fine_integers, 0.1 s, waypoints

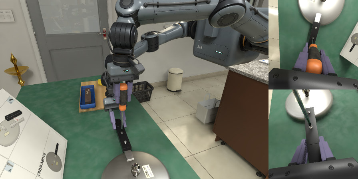R 665 131 55, 8 70 -71, 99 -11 0, 33. L 663 180 214, 5 0 -100, 100 -4 5, 30. Base. Camera 827 649 499, -36 -81 -45, -91 41 0
66535,13096,5470,-18690,-16756,-7747,3252,66336,18032,21450,22358,21500,560,2964,0,0,0

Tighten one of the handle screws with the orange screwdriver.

66557,13137,5578,-18747,-16784,-7672,71,66260,17968,21549,16791,26002,399,16,46,26,0
